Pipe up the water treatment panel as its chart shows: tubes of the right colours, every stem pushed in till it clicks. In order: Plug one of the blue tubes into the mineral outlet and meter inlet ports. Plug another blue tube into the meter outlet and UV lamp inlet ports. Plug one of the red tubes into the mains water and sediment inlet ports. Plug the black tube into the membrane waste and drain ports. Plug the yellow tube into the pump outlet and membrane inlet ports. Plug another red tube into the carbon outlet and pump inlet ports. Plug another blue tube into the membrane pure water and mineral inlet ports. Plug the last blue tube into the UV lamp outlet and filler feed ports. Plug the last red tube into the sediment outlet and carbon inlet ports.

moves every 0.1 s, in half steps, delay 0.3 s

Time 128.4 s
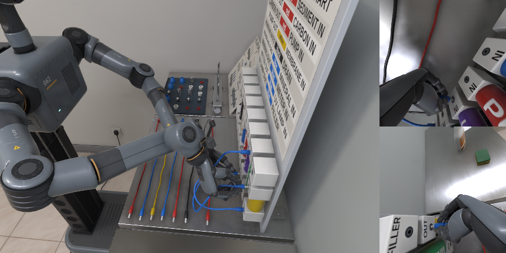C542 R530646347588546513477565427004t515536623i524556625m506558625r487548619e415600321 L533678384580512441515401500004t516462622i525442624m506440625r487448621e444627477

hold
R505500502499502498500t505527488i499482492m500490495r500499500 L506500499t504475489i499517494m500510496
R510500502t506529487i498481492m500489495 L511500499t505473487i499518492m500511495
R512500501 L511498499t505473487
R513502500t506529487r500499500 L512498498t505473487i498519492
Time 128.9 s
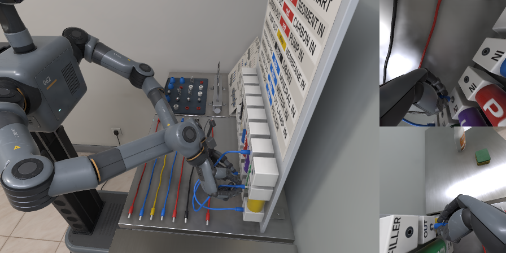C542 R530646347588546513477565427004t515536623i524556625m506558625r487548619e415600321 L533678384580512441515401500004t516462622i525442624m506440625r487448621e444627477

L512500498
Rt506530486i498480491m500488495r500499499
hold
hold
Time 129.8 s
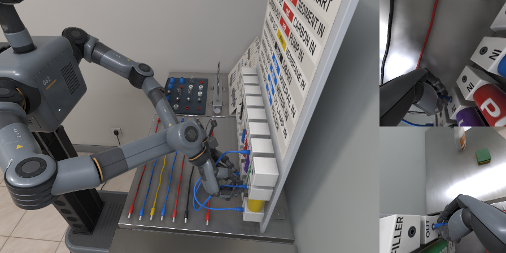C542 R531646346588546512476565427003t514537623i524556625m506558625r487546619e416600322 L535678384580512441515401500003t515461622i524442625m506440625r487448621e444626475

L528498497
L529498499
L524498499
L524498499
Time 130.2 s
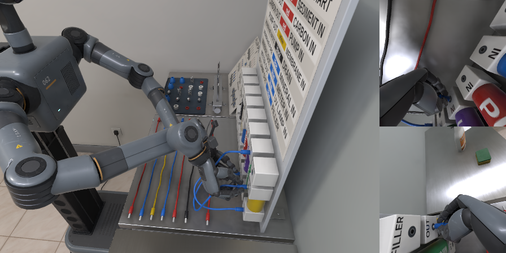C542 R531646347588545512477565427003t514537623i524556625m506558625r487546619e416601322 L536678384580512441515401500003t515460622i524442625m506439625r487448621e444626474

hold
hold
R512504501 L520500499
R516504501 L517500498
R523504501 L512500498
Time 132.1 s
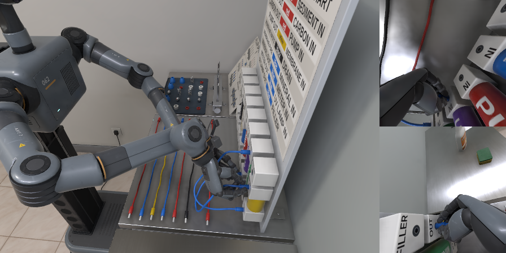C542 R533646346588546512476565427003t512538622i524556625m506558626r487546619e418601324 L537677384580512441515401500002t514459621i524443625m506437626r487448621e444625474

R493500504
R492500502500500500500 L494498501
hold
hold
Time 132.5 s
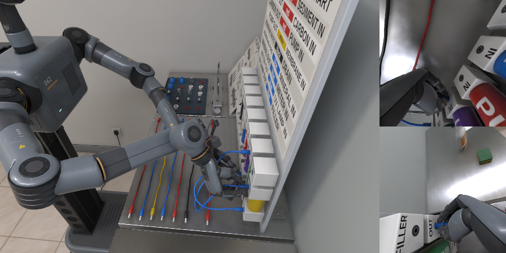C542 R533646346588546512477565427003t513537622i524556625m506558626r487546619e417600323 L537678384580512442515401500002t514459621i524443625m506437626r487448621e444626475

L496496502 B500500500
hold
hold
hold
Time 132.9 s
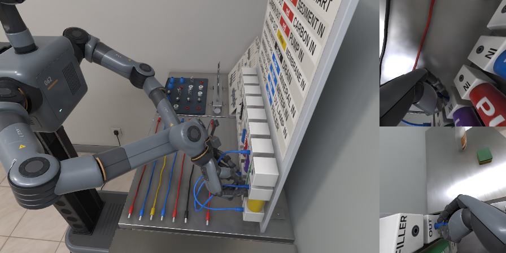C542 R533645346588546512477565427003t513537622i524556625m506558626r487546619e417600322 L537678384580512442515401500002t514459621i524443625m506437626r487448621e444626475

Rt507528488i498481492m500488494r500502501 L494498501t506477489i499517493m500513494
R494500501t506515494i499492496m500496497r499509502 Lt504489495i499507496m500507496r499494501
R496500502t504496500i501506499m500506498r499514502 L496498500t503508501i501494500m500497499r499486501
R498500501t503487501i501510500r499517501 L498498501t502517502i501488500m500493499r499488500
R496498500t503485501i501514500m500509499r499511500 Lt502518503i501488501m500493499r499492499
R492494497t501489501i501510500m500508500r499510500 L497500504t501512501i501491500m500495499r499494499
R482486491501498502500t500497501i500504500 L490502512t500504500i500497500m500499499
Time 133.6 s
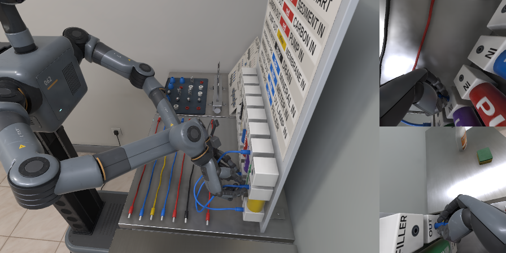C542 R533646347588546512477565427006t514536622i524558625m506560625r487555620e417600323 L537677384580512442515401500005t515460621i525441624m506436626r486441622e444626475

R469476484501496502500m500502500 L482500521i500501500r500497500
R459464478499492503500t500501500 L471498535500502500500t500499500m500501500
R454458472500488504500 L466500547500504500500i500501500
R458464475500488504500 L468500551
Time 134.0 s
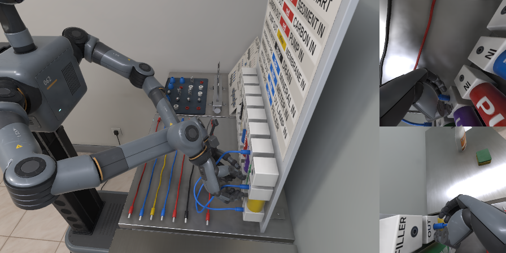C542 R531644346588546513477565427031t517523624i526570624m506570624r485569621e415599321 L536677385580512441515401500031t517477623i526429625m506429624r485431621e444626476

R459476481499490503500 L469500548499502498500
R443488489499492503500 L461502534499502498500
R419494497501494502500 L447504519
R398496503 L422502511500502500500
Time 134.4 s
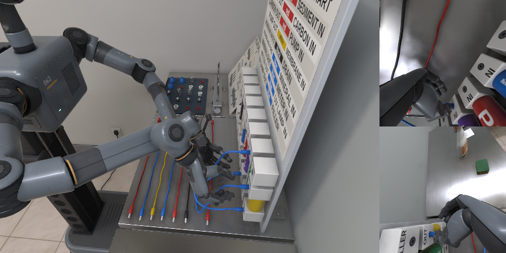C542 R521636341586548519481564426030t517524624i526570625m506570624r485570621e406593314 L529677394579512440515401499029t517476623i526431625m506430624r485430621e444628491

R387496509 L404500510e467528549
R390498514504504503500 L395500510e462532544
R401502518507510505500 L395500510e462530540
R422506523518524513500 L396502509e462528536
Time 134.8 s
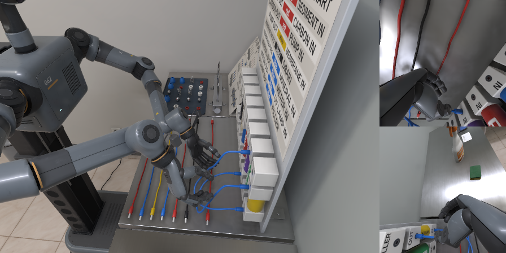C542 R505635340584549523483564425030t517524624i526570625m506570624r485570621e391587307 L517677399578511439514401500029t517476623i526430625m506430624r485430621e440632502

R441512529528538519500 L401498509499500503500e464524530
R451512532533546524500 L413476511499492512500
R456510532535550524500 L427450515498484522500
R458510531534550523500 L445428520498476530500
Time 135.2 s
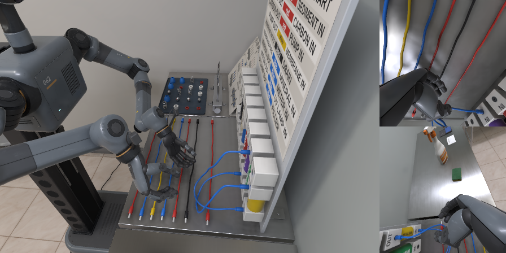C542 R483635344584551519474568432030t517524624i526570625m506570624r485570621e377579306 L494677402578511439514401500029t517476623i526430625m506430624r485430621e432638511

R459510530532544522500 L460418519498474535500
R472506519522530516500 L475438513498480526500
R487504509512518510500 L489468506498490514500
L498488501501496506500
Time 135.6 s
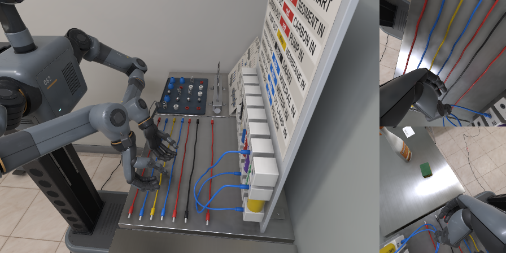C542 R472638350579562504443575466030t517524624i526570625m506570624r485570621e381578306 L478667406582522447528404504029t517476623i526430625m506430624r485430621e429638515

hold
hold
hold
hold
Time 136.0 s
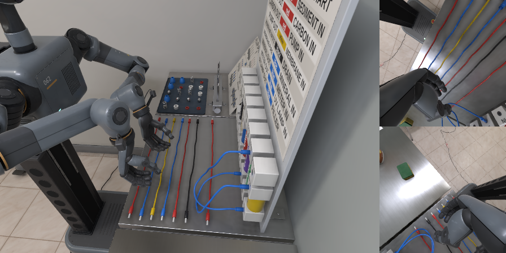C542 R468639353574568499433572483030t517524624i526570625m506570624r485570621e382578306 L474659409583533455540409508029t517476623i526430625m506430624r485430621e432636514

Rt500496501i501505501m500496498r500499500
Rt500485502i502517503m500484487r501489495
Rt500474500i502524501m500476470r502473476
Rt500470497i503527497m500480462r502474460
Rt500478496i502519496m500491471r500485457
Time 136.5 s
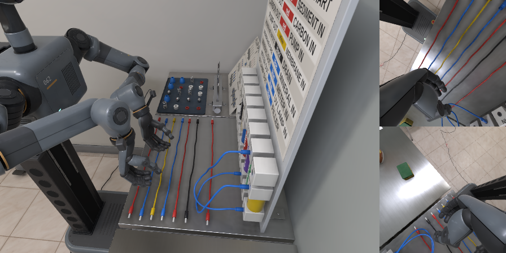C542 R468639353574568499433572483032t517521624i526573626m506567622r485569620e382578306 L474659409583533455540409508029t517476623i526430625m506430624r485430621e432636514

Rm500498482r500497473
Rr500499490
Rm500500496r500500496
Rt500499500
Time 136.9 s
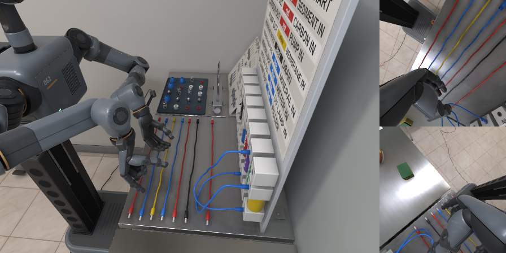C542 R468639353574568499433572483068t517490622i529604624m506544581r487540574e382578306 L474659408583533455540409508029t517476623i526430625m506430624r485430621e432636514

hold
Rt500513502i499490501
R499500503502504499500t500517500i498484501
R499502507506512499500t501516496i499485497
R500506513511524499500t500513489i499487490 L499500503498498501500
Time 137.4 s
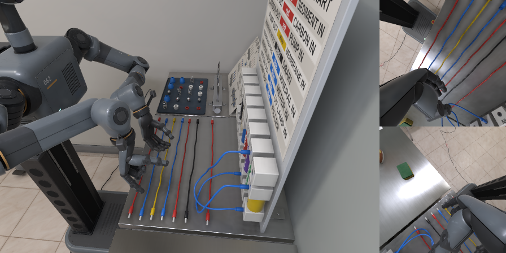C542 R468639353574568499433572483071t517487621i529605623m506544575r487540567e382578306 L474659408583533455540409508029t517476623i526430625m506430624r485430621e432636514

R499508521517538498500t500513486i499488485 L498500505499498503500
R500512527523552497500t500511490i499489489 L497498508500498504500
R500514530525558496500t500510495i499490495 L498498513498496505500
R501512531525560496500t500509499i499490499e517508502 L496498518499494507500e491506509
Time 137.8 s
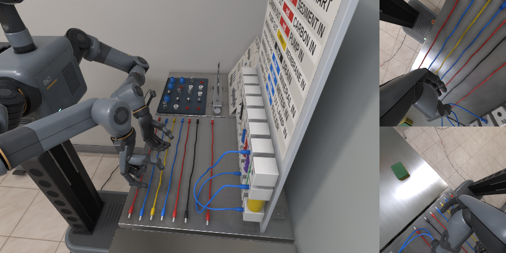C542 R468640354574567495432573493040t517507618i527585620m506544575r487540567e383579306 L474659409583533455540409508029t517476623i526430625m506430624r485430621e431636514

R501512531528560497500t500507499i500498499 L494498523499492512500
R501512531528560497500t501506498i500495497m500500498r500500498 L492498529498490514500
R501512531527560495500t500499500i499495500m500500499r500500499 L492498536499488516500
R502512530527560495500t500499500i500496501m500500501 L491496539500486518500
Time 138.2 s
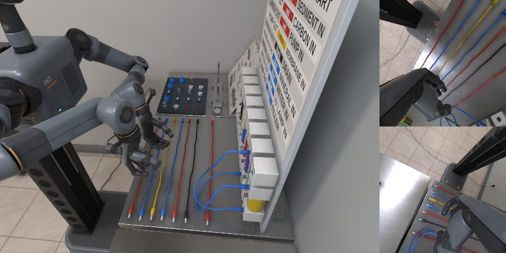C542 R468643360569568476440573534019t517521608i526571609m506544575r487540567e387582307 L474659411583536458544411510029t517476623i526430625m506430624r485430621e430637515

R502512530528560497500t500501500i500498501m500500501r500500501 L491498539499486519500
R501512529528560497500t500504500 L489498540499486519500
R502512530527560495500t500505499i499494498m500500499r500500499 L491496543499484519500
R506512533527560495500t500501500i500499500m500501500r500500501 L491496543499484521500
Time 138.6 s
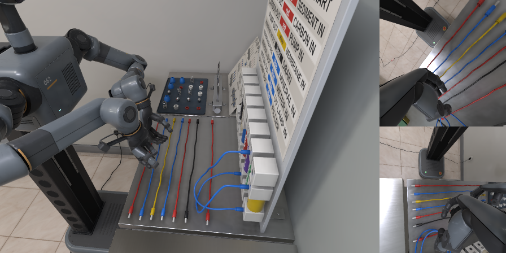C542 R468645365559572463463565567013t517525607i526566608m506544574r487540566e390585307 L472659418582545463552416514029t517476623i526430625m506430624r485430621e428636520

R510512536525560496500t500502499i500497499m500500499r500500499 L491498543499486521500e482500521
R516512544525560496500t500499501i500503501m500500501r500500501 L490498541499486519500
R521514552528560497500e537532515 L493496542499484519500
R522514556527560495500e539540518 L493496542499484521500
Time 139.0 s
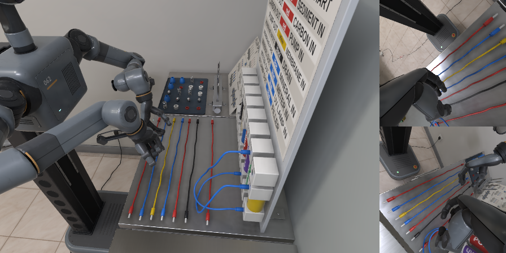C542 R468649373539580455507547588008t518529607i525562608m506544574r487540566e392589308 L470659429577557473563426523029t517476623i526430625m506430624r485430621e425635525

R525512557527558495500e538548521 L491498543499486521500
R525514557527558495500 L491498543498486522500
R522514556527560495500 L491498543497486520500
R522514556527560495500 L493496542499484519500
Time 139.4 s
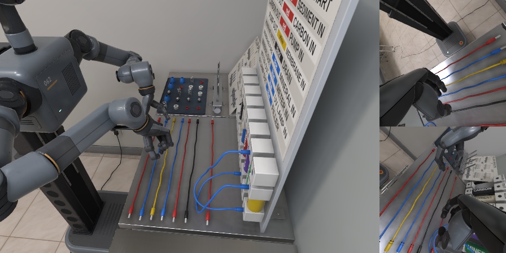C542 R472652383520588457548529583010t517528608i526564609m506544575r487540567e400597311 L467658439570568480571436531029t517476623i526430625m506430624r485430621e421635530

R523514553525560496500 L493498542499484521500
R523516553525560496500 L492498540499486521500
R529522548525556496500 L493498539500488518500
R541530535522550495500 L494500537499488516500
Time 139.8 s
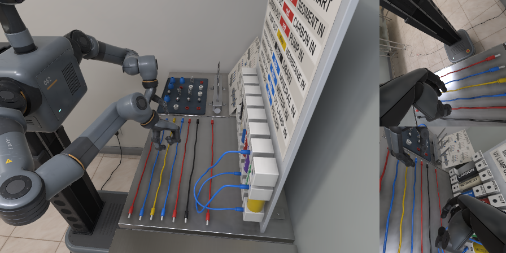C542 R477655396506595470581512557010t517528608i526564609m506544575r487540567e409609318 L465658448561578486576448540029t517476623i526430625m506430624r485430621e416634535

R558544517518540495500e520534539 L494500532498488514500e482502509
R578560498514530497500e516526535 L494498528500490513500
R590570482511524499500e514526536 L497498520499492512500
R596576477510522497500e515526537 L498500514499494507500
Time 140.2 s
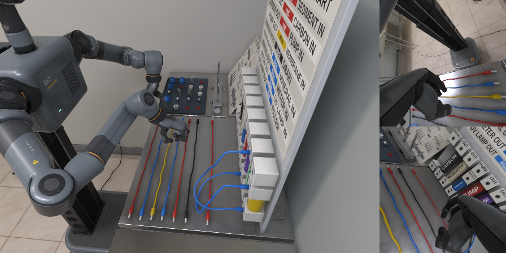C542 R484660407500599487598503520010t517528608i526565609m506544575r487540567e416620328 L463658457550586491578460548029t517476623i526430625m506430624r485430621e412632539

R592572477509518495500 L498500510500496504500
R578558480507516496500 L498500505
R555540485505512497500 L499500503
R529520491
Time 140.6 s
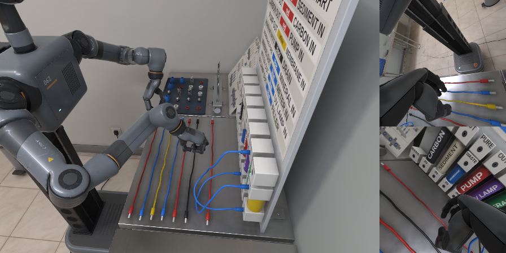C542 R503675405499600496600501499010t517528608i526565609m506544575r487540567e420626337 L462658462544590493578467554029t517476623i526430625m506430624r485430621e409632541

R512506496
hold
hold
R499500498
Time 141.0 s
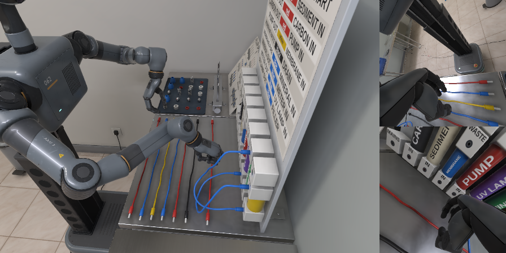C542 R515684402499600500599501490010t517528608i526565609m506544575r487540567e423629344 L462658463543590493577467554029t517476623i526430625m506430624r485430621e409632541

hold
R500500500
hold
hold
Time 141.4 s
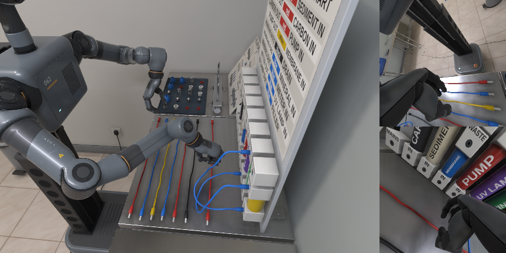C542 R516685402500600500600500490010t517528608i526565609m506544575r487540567e423629344 L462658463543590493577467554029t517476623i526430625m506430624r485430621e409632541

R502504504500502500500
R505510509
R510526520500504500500
R514538527500506500500
R510540524
R505534513500502500500
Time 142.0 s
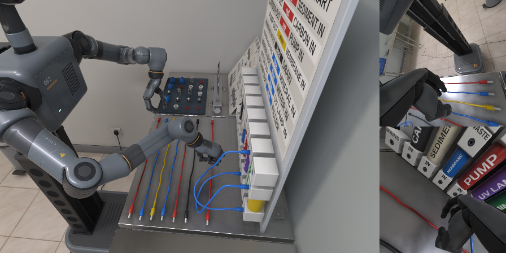C542 R516686403500600500599500489010t517528608i526565609m506544575r487540567e423630345 L462658463543590494577467554029t517476623i526430625m506430624r485430621e409632541

R502530504
R500524500
R498516501
R500508500
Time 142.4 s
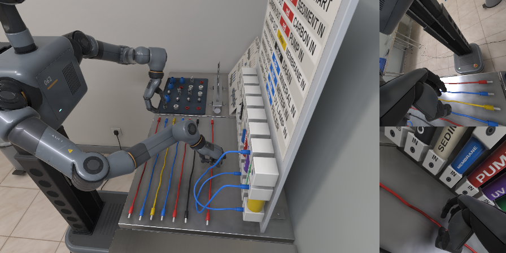C542 R518695408499600500599501486010t517528608i526565609m506544575r487540567e425633352 L462658463543590493577467554029t517476623i526430625m506430624r485430621e409632541

hold
hold
hold
Rt500505500i500495500 L500500500
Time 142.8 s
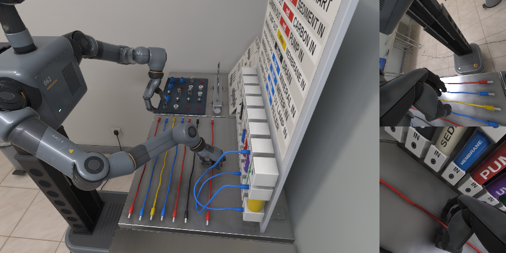C542 R518697408500600501599500486010t517528608i526565609m506544575r487540567e424634354 L462658463543590493577467554029t517476623i526430625m506430624r485430621e409632541

R500504500
Ri500495500
Ri500495500
Ri500495500
Rt500502500i500495500
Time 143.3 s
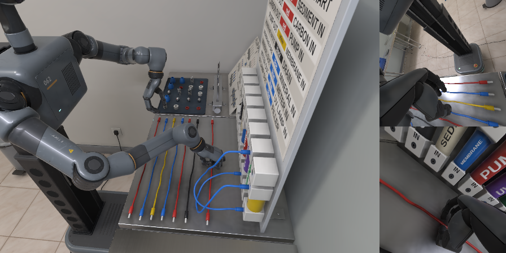C542 R519697408500600501599500486004t517532607i525560609m506544575r487540567e424634354 L462658463543590493577467554029t517476623i526430625m506430624r485430621e409632541

Rt500503500i500496500
Rt500504500i500496500
Rt500504500i500496500
Rt500504500i500495499
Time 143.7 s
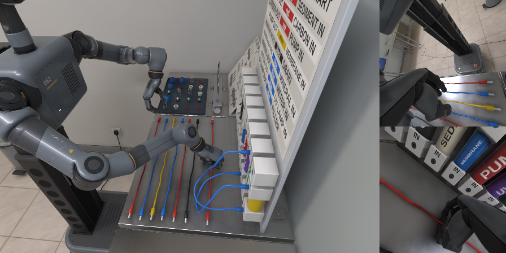C542 R518697408500600501599500486000t518534607i525554608m506544575r487540567e424634354 L462658463543590493577467554029t517476623i526430625m506430624r485430621e409632541

Rt500504500
Rt500503499i500497498m500500499r500500499
Rt501508496i499492495m500500497r500500497
Rt502512494i499488492
Rt502513494i499488492m500500497r500500497
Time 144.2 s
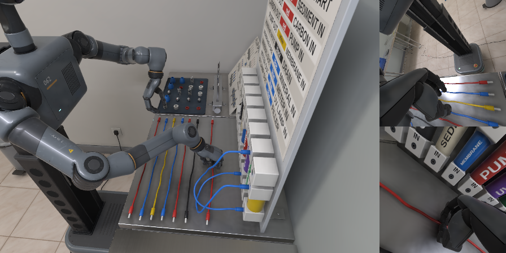C542 R518697408500600501599500486000t517536608i524552609m506544575r487540567e424634354 L462658463543590493577467554029t517476623i526430625m506430624r485430621e409632541

R499506498m500500497r500500497
Rm500500497r500500497
Rm500500497r500500497
Rm500500497r500500497
Rm500500497
Rm500500497r500501498
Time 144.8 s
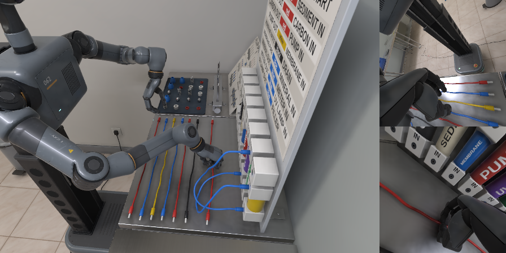C542 R518697408500600501599500486000t518536608i524552609m506544570r487540562e424634354 L462658463543590493577467554029t517476623i526430625m506430624r485430621e409632541

Rm500500497r500501498
R500494500e503492496
R500478500m500501498r500501499e504486491
R500452500498502496500t502513493i499488492e505484484
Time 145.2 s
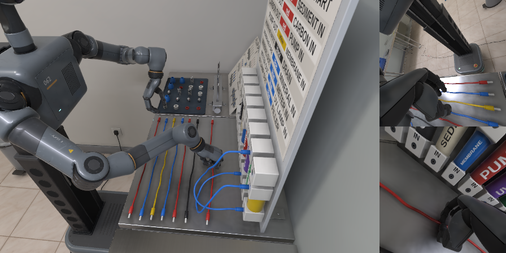C542 R518697408500600501599500486000t518536608i524552609m506544566r487541559e424634354 L462658463543590493577467554029t517476623i526430625m506430624r485430621e409632541

R496424502498504492500r500501499e505480479
R495404507499504489500e504476478
R495392507498502488500e507472478
R496386509497504486500e510470481
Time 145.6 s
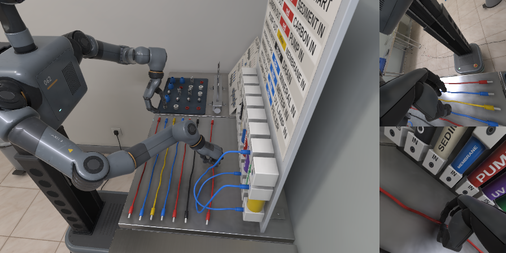C542 R518692408501600500599499486000t518536608i524552609m506545564r487542557e425632352 L462659463543590493578467554029t517476623i526430625m506430624r485430621e409632541

R496382509497504486500
R496382509497504486500
R494382510496504484500
R490384514495504482500e516464501
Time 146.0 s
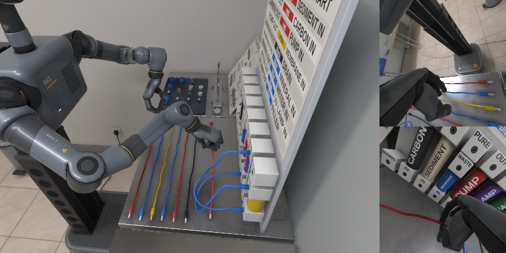C542 R518669409511599499598489483000t518536608i524552609m506545563r486543556e426626347 L462658463543590493577467554029t517476623i526430625m506430624r485430621e409632541

R481388519494506480500e517464502
R466398525495506478500e513472504
R447414532493506474500e510484506
R426436536493506474500e506494508
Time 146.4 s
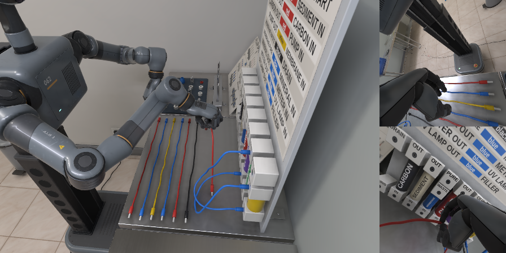C542 R516643411523597496595476481000t518536608i524552609m506545563r486543556e429619346 L462658463543590493577467554029t517476623i526430625m506430624r485430621e409632541

R407464537493504479500e503506510
R394484535494504480500e501514515
R389496533495504482500e502516521
R405502529496504488500i499487491e505514522
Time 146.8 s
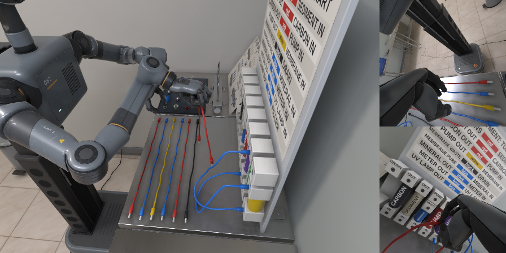C542 R506624418541591490588458478000t517536608i524552610m506545563r486543556e431615347 L462658463543590493578467554029t517476623i526430625m506430624r485430621e409632541

R434506525496502493500e500532530
R456506520498500496500e462612561
R464508510499502498500e441634569
R463512503499506498500e452588550
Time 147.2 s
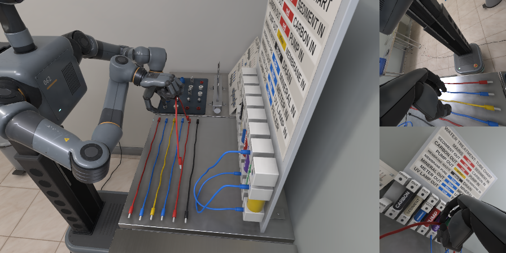C542 R484621425552584486581446477000t517536608i524552610m506545563r486543556e431618350 L462658463543590493577467554029t517476623i526430625m506430624r485430621e409632541

R462518509e459558539
R464526510497502499500e457554534
R476534506497504499500e456546520 L499502498
R487540498e457540509 L499504494
